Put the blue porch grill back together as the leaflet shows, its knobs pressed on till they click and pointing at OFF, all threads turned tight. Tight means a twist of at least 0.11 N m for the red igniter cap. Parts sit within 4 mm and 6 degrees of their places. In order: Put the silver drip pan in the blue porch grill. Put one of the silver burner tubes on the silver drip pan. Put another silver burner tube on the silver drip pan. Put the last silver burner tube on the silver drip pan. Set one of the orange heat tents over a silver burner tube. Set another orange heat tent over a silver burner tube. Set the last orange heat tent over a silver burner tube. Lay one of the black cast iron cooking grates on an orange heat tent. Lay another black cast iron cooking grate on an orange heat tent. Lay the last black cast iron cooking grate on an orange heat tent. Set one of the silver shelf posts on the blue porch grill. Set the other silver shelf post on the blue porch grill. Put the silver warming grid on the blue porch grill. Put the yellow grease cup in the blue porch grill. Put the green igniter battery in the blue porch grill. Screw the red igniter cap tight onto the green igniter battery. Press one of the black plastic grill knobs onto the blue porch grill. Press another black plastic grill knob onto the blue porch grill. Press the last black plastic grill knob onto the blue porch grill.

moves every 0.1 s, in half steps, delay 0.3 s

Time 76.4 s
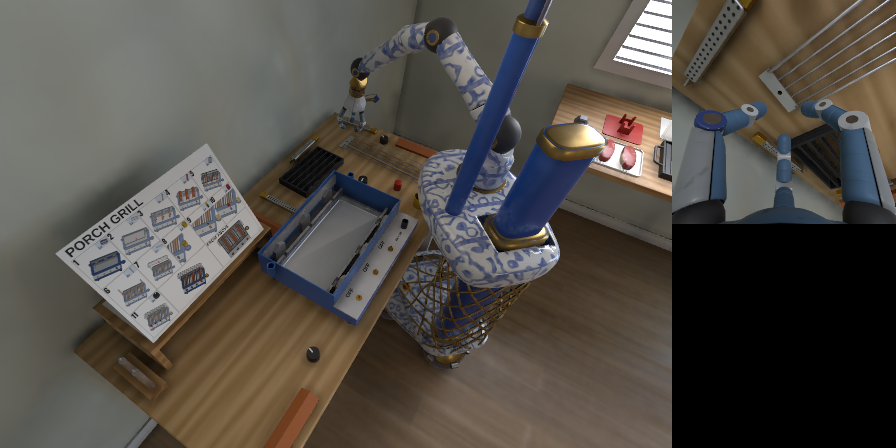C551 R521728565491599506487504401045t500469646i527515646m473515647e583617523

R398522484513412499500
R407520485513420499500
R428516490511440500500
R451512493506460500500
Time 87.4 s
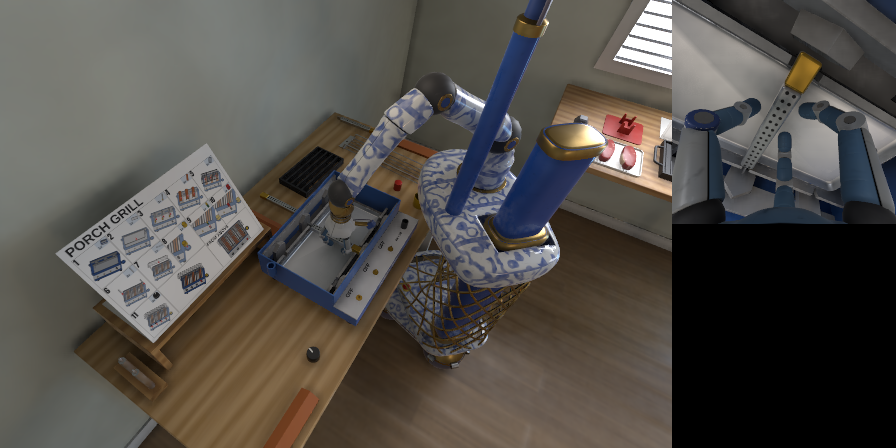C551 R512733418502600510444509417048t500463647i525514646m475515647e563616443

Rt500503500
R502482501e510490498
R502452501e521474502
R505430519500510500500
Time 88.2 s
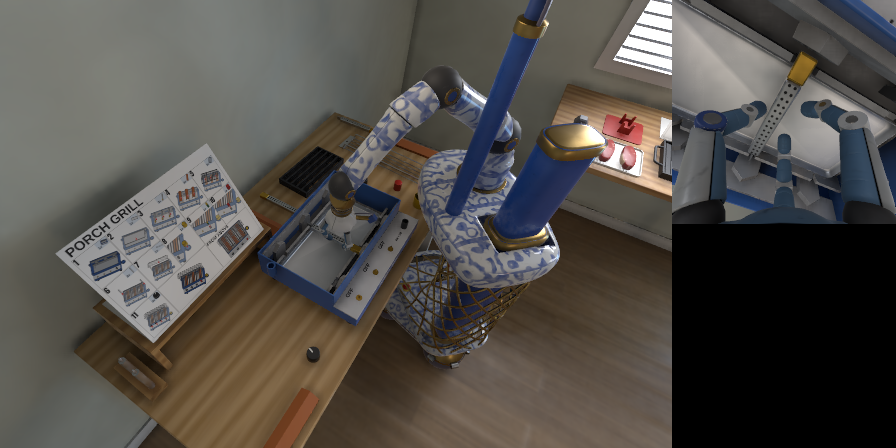C551 R513724420501600509442509419046t500469647i526515647m474516647e567610444

R517474626500562504500
R520476625501562503500
R521480628499562502500
R519488627498562504500e516484535
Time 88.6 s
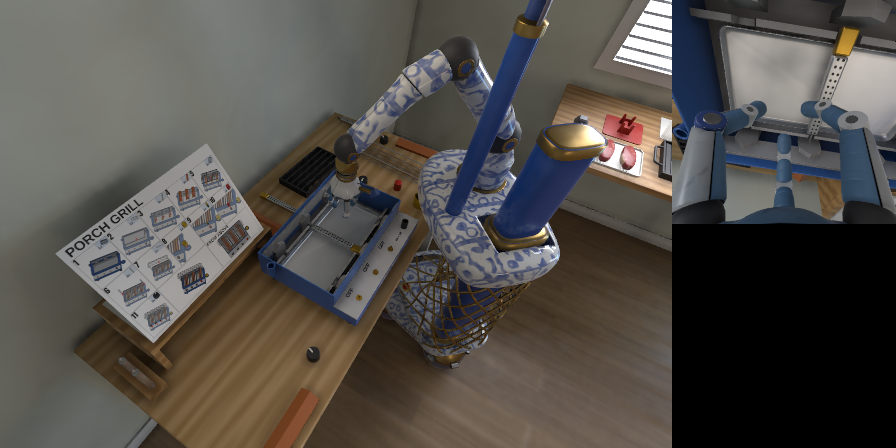C551 R516712446501600508413505451046t500469647i526515647m474516647e577597457

R518494629500564504500
R519500627500562504500
R519508627500562504500
R519516627501562503500
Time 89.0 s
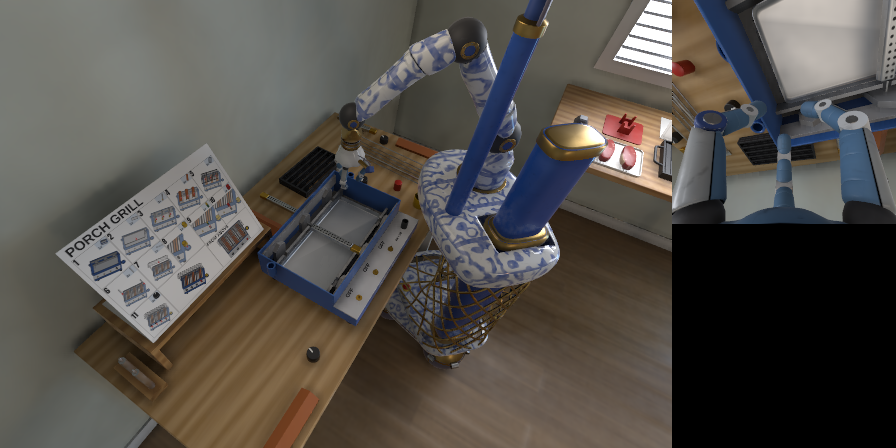C551 R519709470501600506401502490046t500469647i526515647m474516647e580593464

R519522627501562503500
R518526624501560503500
R518528624500560504500
R518530622500560504500
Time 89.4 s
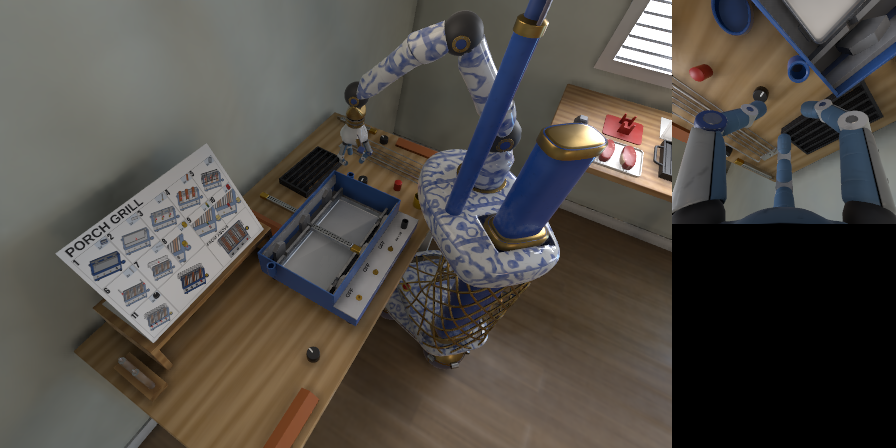C551 R523711501501600505409499542046t500469647i526515647m474516647e578595476

R520532623499560502500
R520532625499562502500e470548557
R518532624500562504500
R518532622501560503500
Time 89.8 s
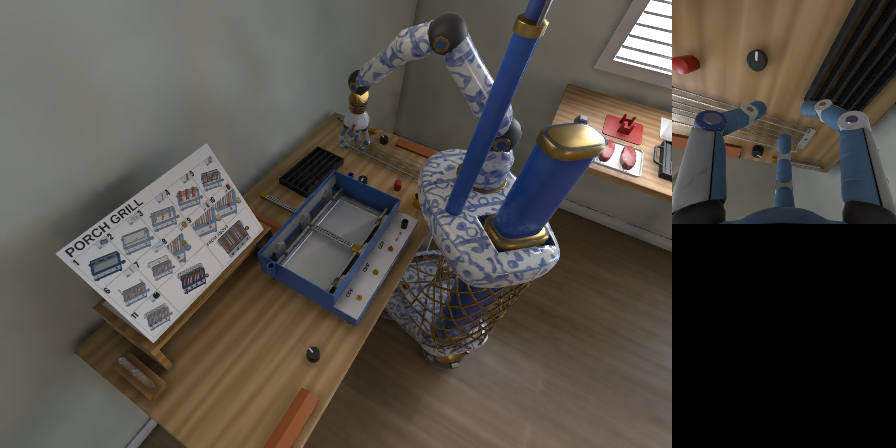C551 R527718528501600503438498578046t500469647i526515647m474516647e572602489

R518532622501560503500
R518532624501560503500
R518530624501560503500
R516530624501560503500
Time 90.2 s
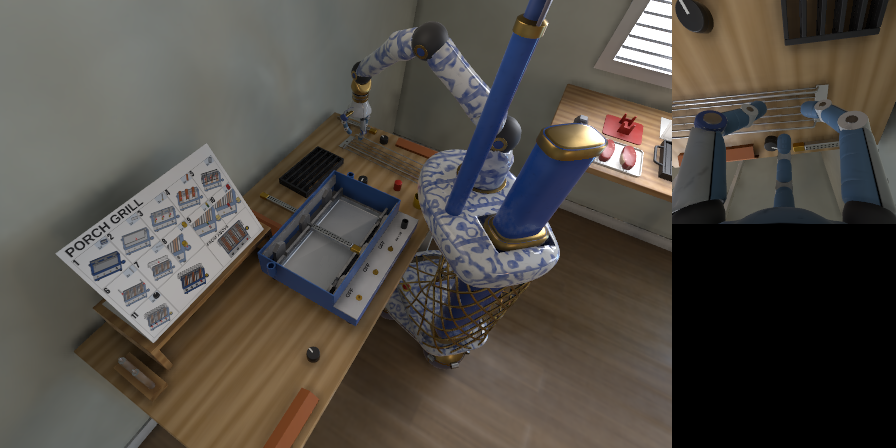C551 R531725555501600501479499598046t500469647i526515647m474516647e567615503

R517532622501560503500
R516528608501554503500
R510522584501542503500
R506514554501526503500
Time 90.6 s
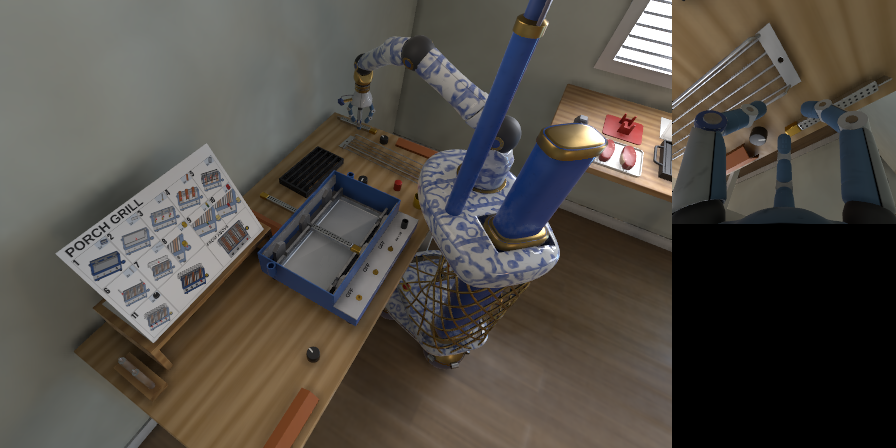C551 R535732582501600500525500597046t500469647i526515647m474516647e568634520

R501508529501514503500
R501502513502506501500
hold
hold
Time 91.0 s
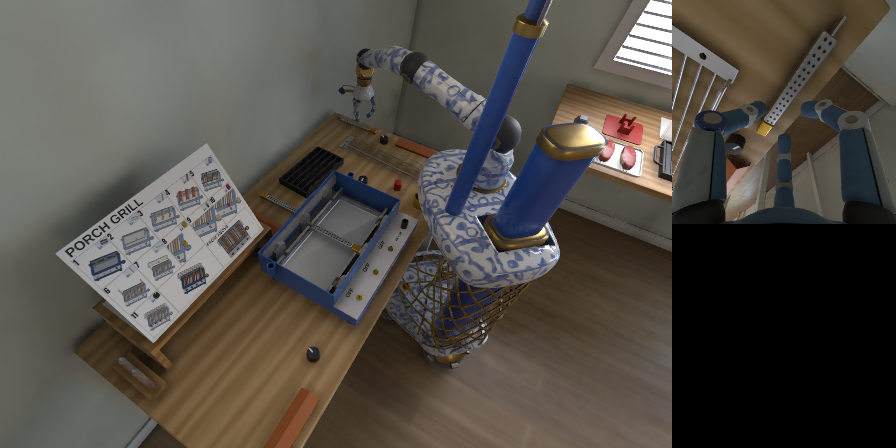C551 R537736598500600499550500586046t500469647i526515647m474516647e572647530

hold
hold
hold
R494516500
R491532501500502500500
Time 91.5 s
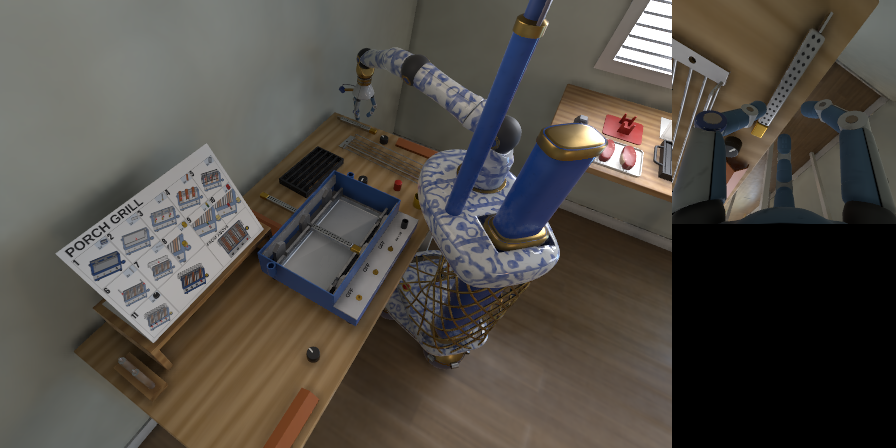C551 R537736599500600500552500586046t500469647i526515647m474516647e572648530

R493542501
R497542501
R500540500
R500538500
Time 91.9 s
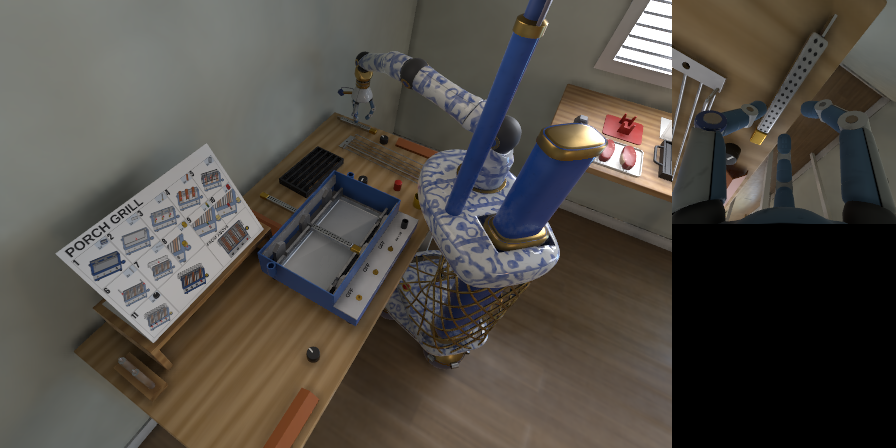C551 R536741599500600500552500585046t500469647i526515647m474516647e572651531

R500526500
R502514501
hold
hold
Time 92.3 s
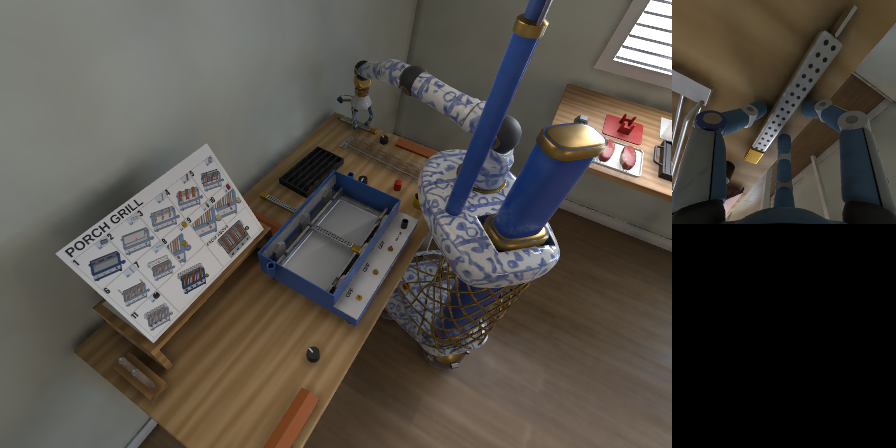C551 R536749599500600500552500585046t500469647i526515646m473516647e572658532

Rt500505500i496498500m504497500
hold
hold
Rt500505500i496498500m504497500
Rt500506500i496498500m504498500
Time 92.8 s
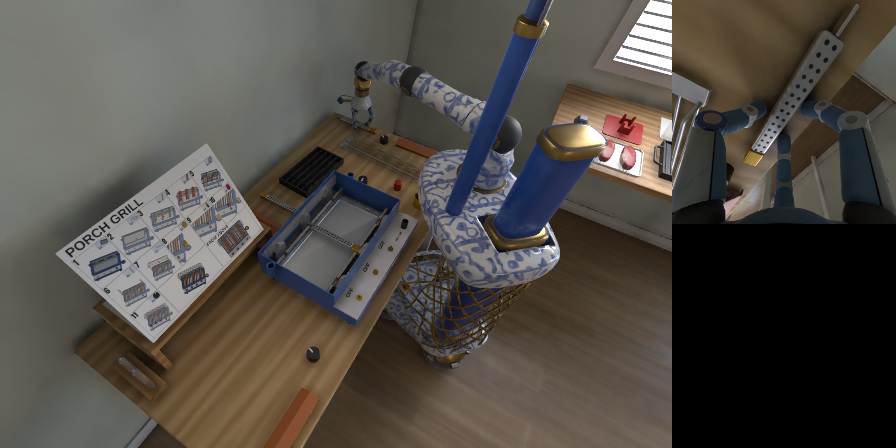C551 R536749599500600500552500585043t500470647i525515646m474515647e573659532

Ri496498500m504498500
Rt500506500i496497500m505498500
Rt500506499i496497500m504497500
Rt500507499i496497500m504497500
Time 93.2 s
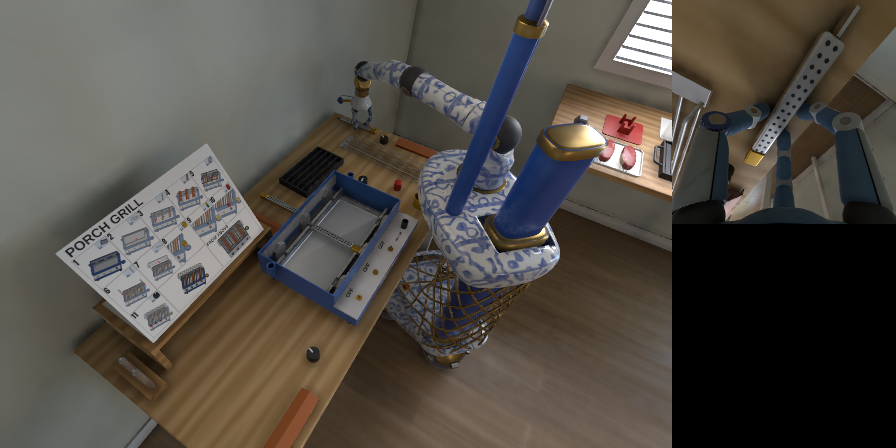C551 R535749599499600500552501585033t500474647i520512647m479512647e573659532

Rt500502499i496497500m500499500
Ri495497500
R502510501
Ri498499499m501500499
Rt500512495i487493493m514492493
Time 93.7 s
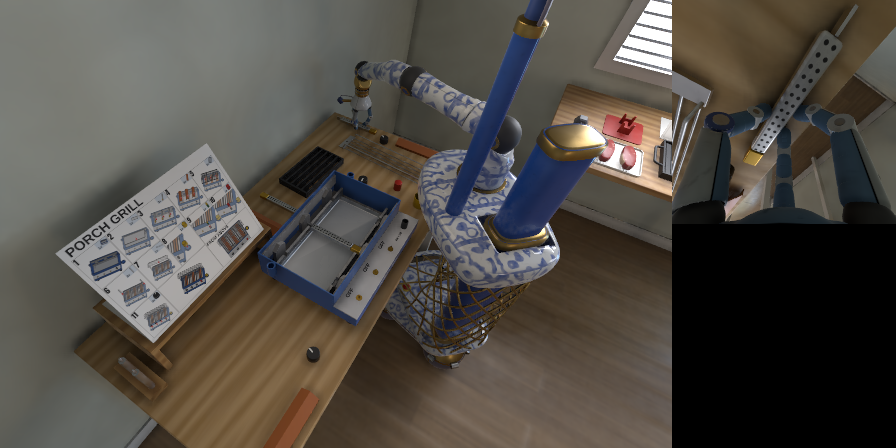C551 R535749599499600500552501585028t500475647i517510647m482510647e573658532

Rt500522490i476486484m525486485
Rt500528485i470481476m529482478
Rt500528485i480482482m519483484
Rt500527486i484482485m519484483
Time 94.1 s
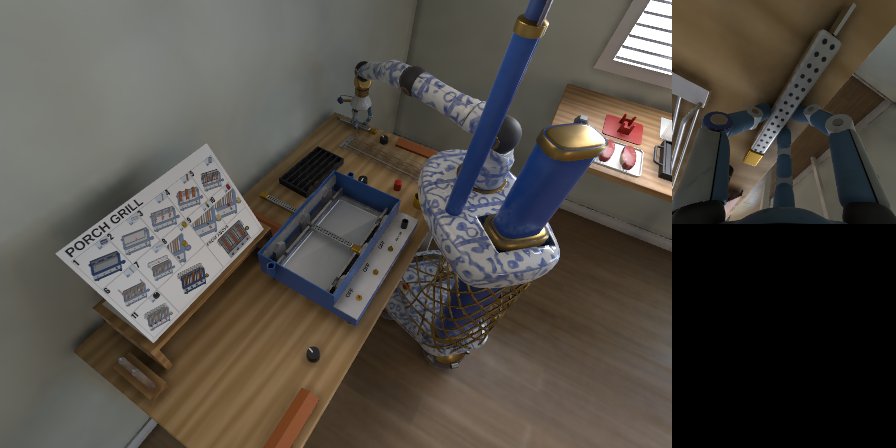C551 R535749599499600500552500585020t500476646i511509645m488509645e572658532

Ri480483482
hold
hold
R504474502
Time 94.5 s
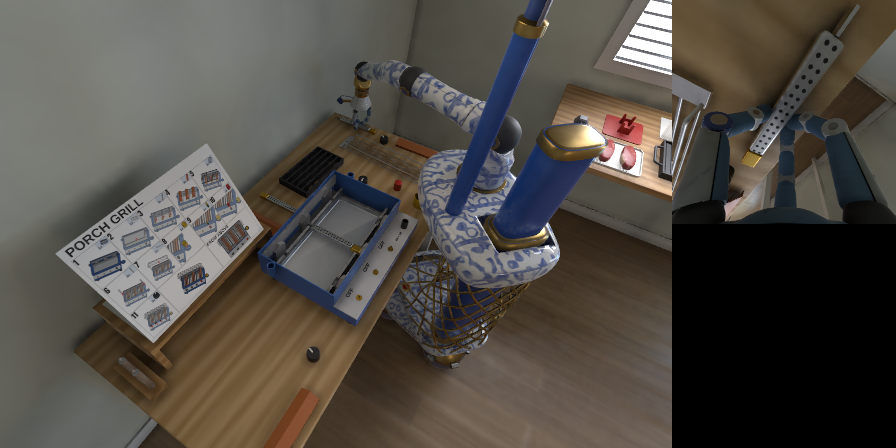C551 R535749599499600500552501585013t500476646i505508642m494508642e573659532

R502442494
R490424457e470408453
R481430414e458388424
R475446388e460392410
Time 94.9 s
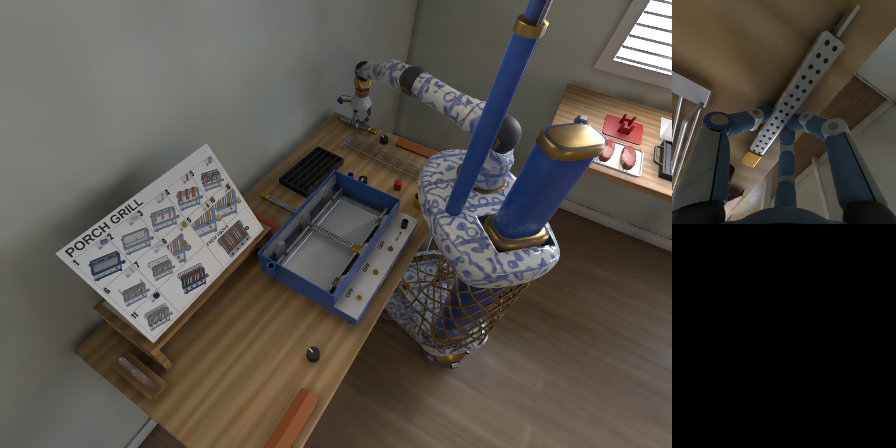C551 R536746599499600500553501585013t500476646i505509642m494508642e572653531

R475458377
R474464374
R473466372498500499500
R478466372
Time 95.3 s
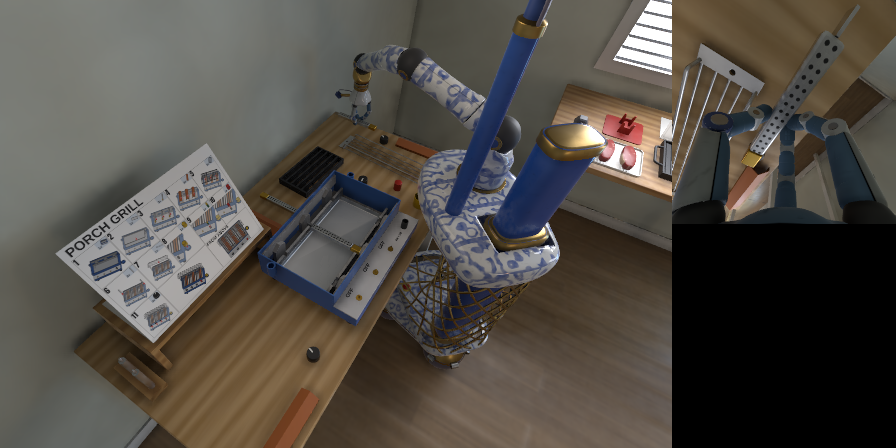C551 R532734584499600501552500585013t500476646i505509642m494508642e565635518

R483464369
R489462370
R493462371
R496462373e523448412
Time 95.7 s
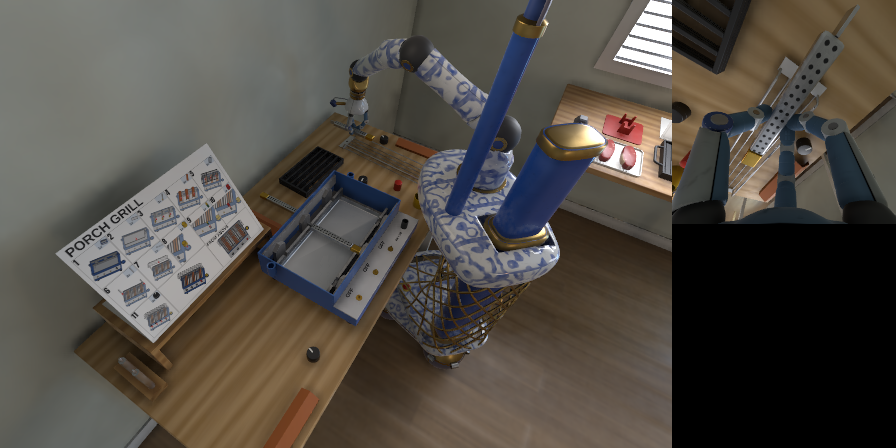C551 R527726553499600501552500585013t500476646i505509642m494508642e563615494

R497460371e532450414
R499458372e539452421
R500456374497502501500e546456426
R503454373
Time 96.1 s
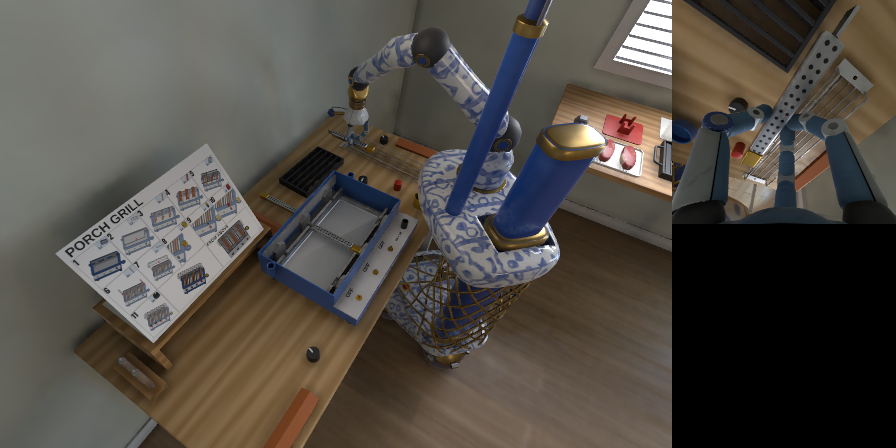C551 R526718526499600501552500585013t500476646i505509642m494508642e569603475

R503454373498500499500
R503462373
R504474372
R506490370e538482470
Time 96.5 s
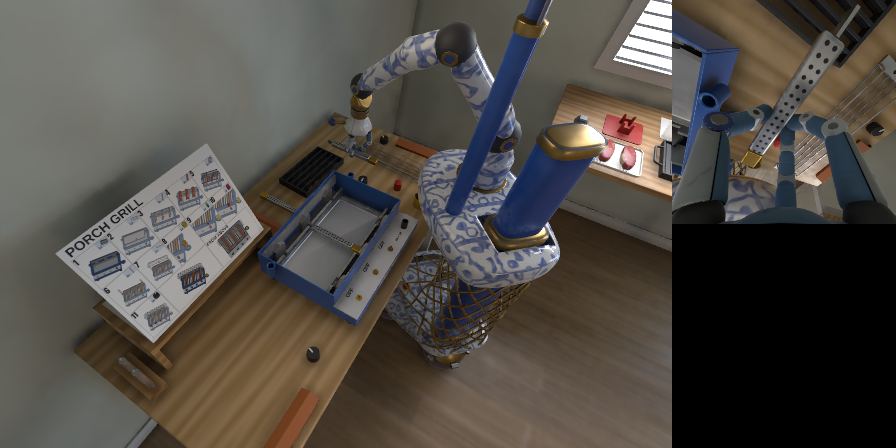C551 R526709498498600500553501585013t500476646i505509642m494508642e580594460

R507506373e528486490
R506524388e508498490
R504538406e490508487
R501550444e476516490
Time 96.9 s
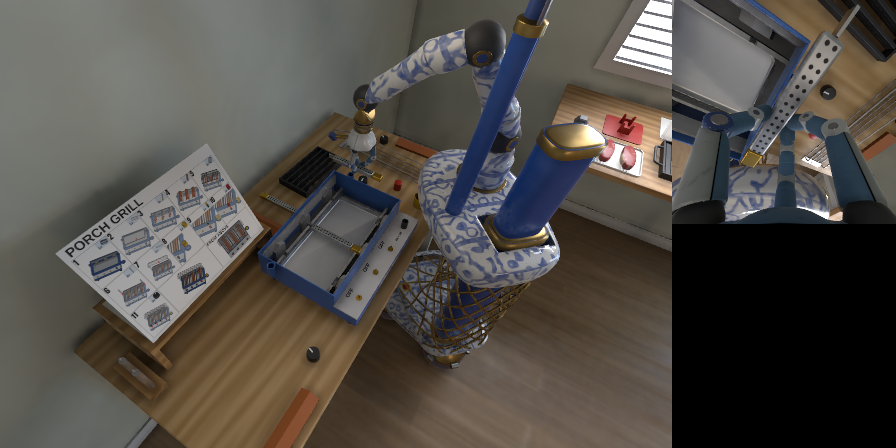C551 R528705470499600500553500585013t500476646i505509642m494508642e589590453

R501554481
R501540498
R501520503499500502500
hold
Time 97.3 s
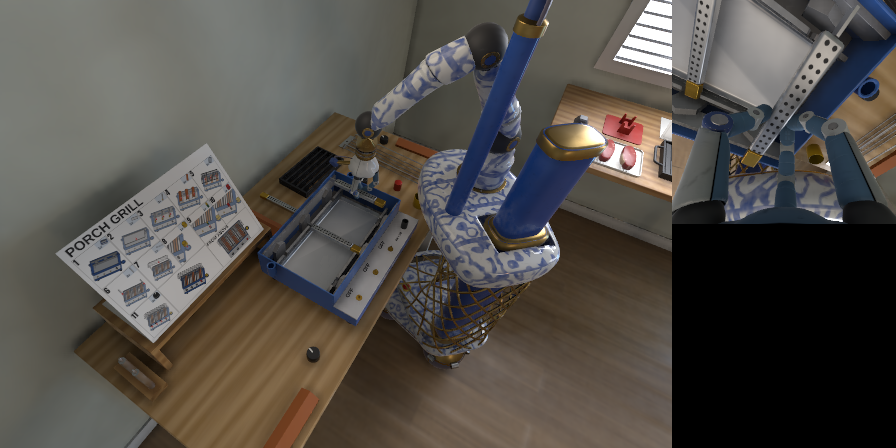C551 R528714454499600500553500585013t500476646i505508642m494508642e584593450

R500500500
hold
R500498500
hold
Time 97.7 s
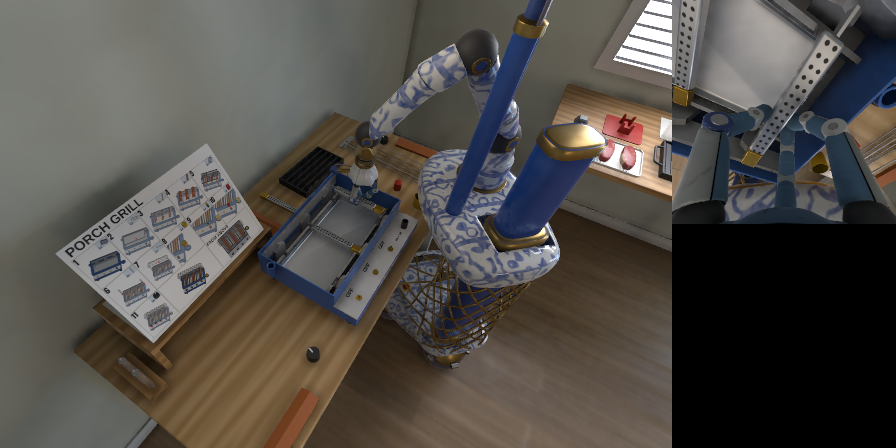C551 R528718454499600500553501585013t500476646i505509642m494508642e583594450

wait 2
R497512501500498500500
R497526501499496497500
R497534501
R500536500
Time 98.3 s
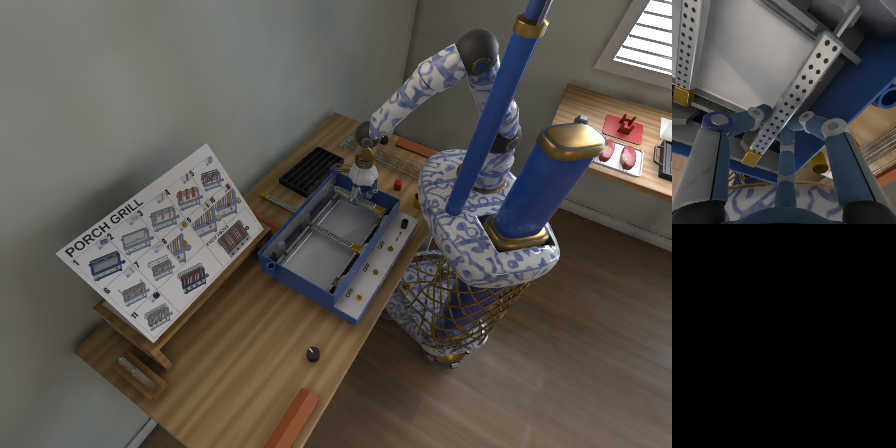C551 R528718454499600500553501585013t500476646i505509642m494508642e582595450

R502536501
R502536501
R500534500
R500532500
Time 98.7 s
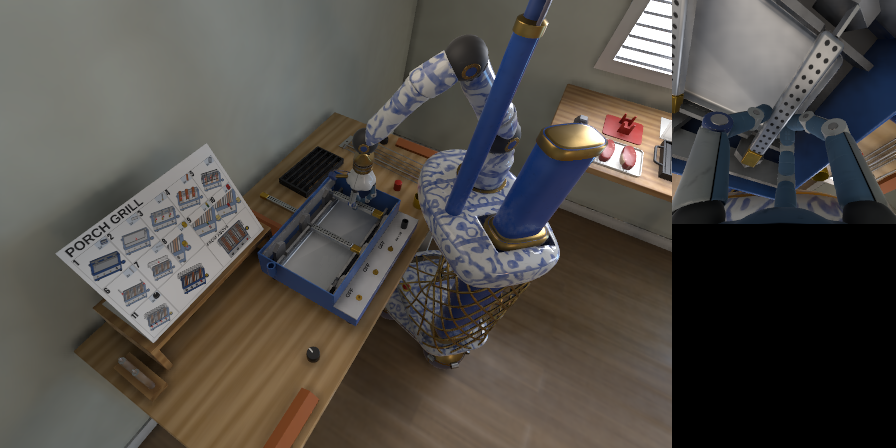C551 R528726454500600499551501586013t500476646i505509642m494508642e576599450

R502520501
hold
Rt500526487
R500500500
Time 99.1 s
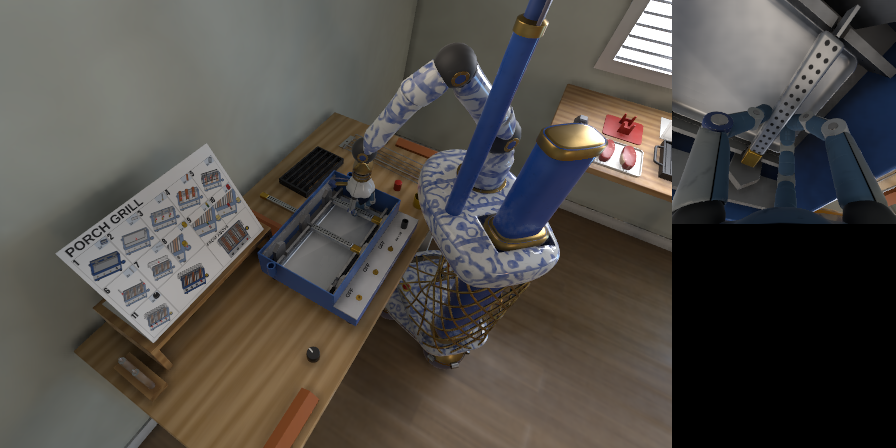C551 R528733454500600499551501586013t500476646i505509642m494508642e573602450

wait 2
Rt500514494i489491492m510491492
Rt500500499i499500500m501500500
Rt500499500i501500500m499500500
Rt500499500i501500500m499501500
Rt500499500i502500500m499500500
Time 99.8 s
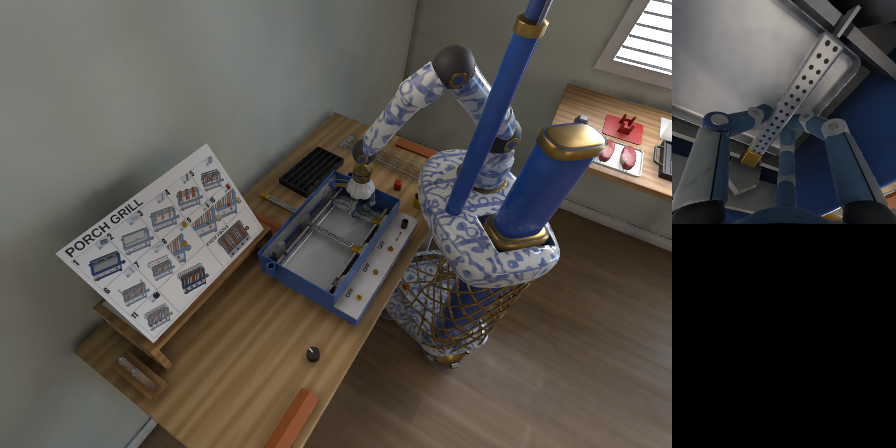C551 R528734454500600499551501586015t500476646i505509643m493509642e572603450

Rt500498500i502501500m498501500
Rt500491500i515506502m487505502
Rt500490500i520507502m483506503
Rt500495501i516504503m485504503
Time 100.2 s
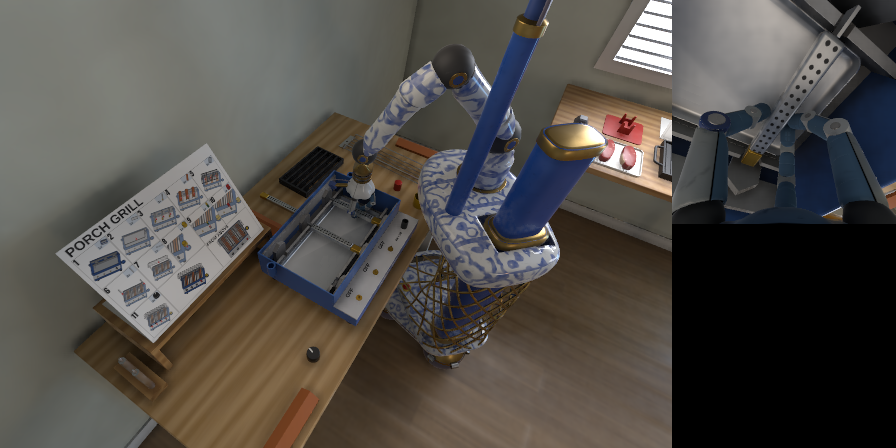C551 R528734454500600499551501586019t500473646i507510643m492510643e572603450

Rt500501501
Rt500504500i503500501
hold
Ri501500500m499500500
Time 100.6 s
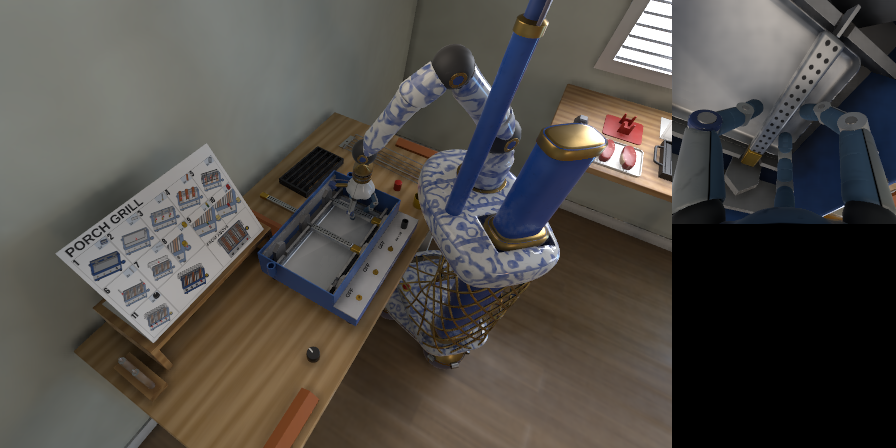C551 R528734454500600499551501586046t500466647i525516646m475515646e572603450

Rt500501500
hold
R500484500
R500456500
R497426512500502500500
R494404530500508500500
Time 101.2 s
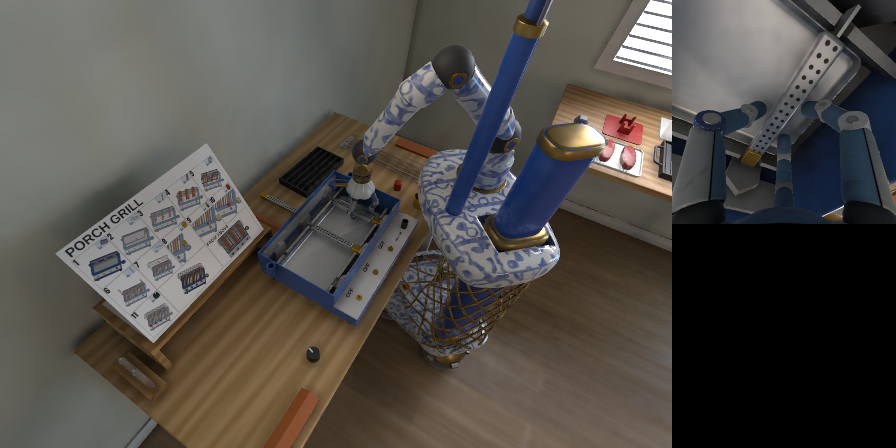C551 R528733454500600499551501586045t500469646i526516646m474515646e573602450

R488408549500514500500
R485434561501518498500
R484462565501518498500
R489482558501516498500
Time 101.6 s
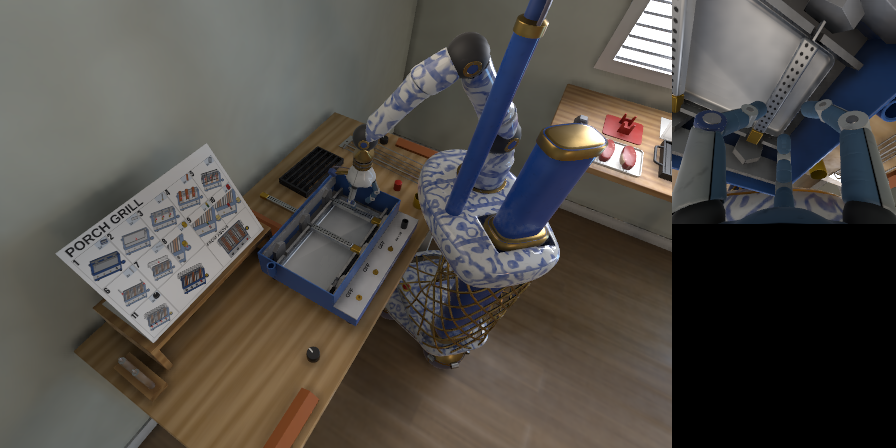C551 R527716458499600499555501584045t500469646i527515646m474515646e583593453

R492490566500518500500
R489492589502524501500
R490492598502526501500
R494492588500524500500
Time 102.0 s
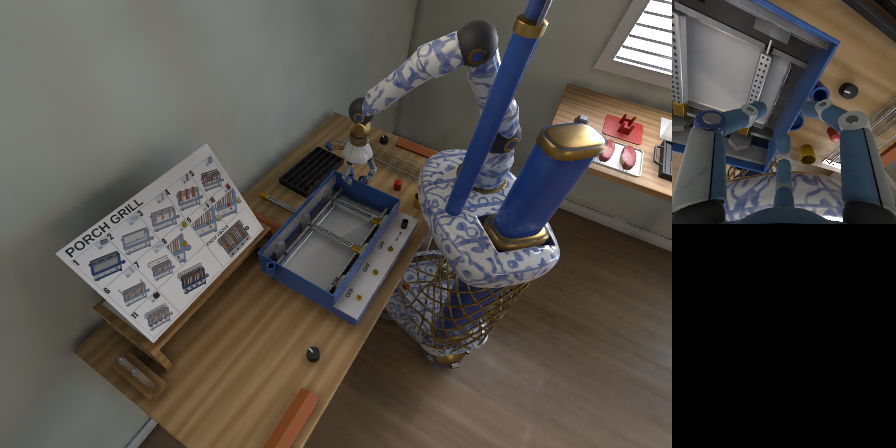C551 R524709470500600499564501577045t500469646i527515646m474515646e583592457

R499494560500516500500
R500498526
R500500506502502501500
hold
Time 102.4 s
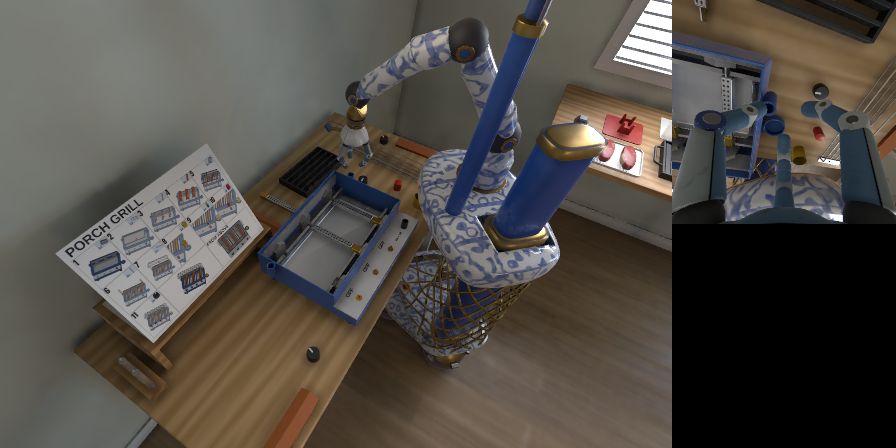C551 R522707489500600499577501564045t500469646i527515646m474515646e580594464

hold
B498501500
B491503501
B481506503
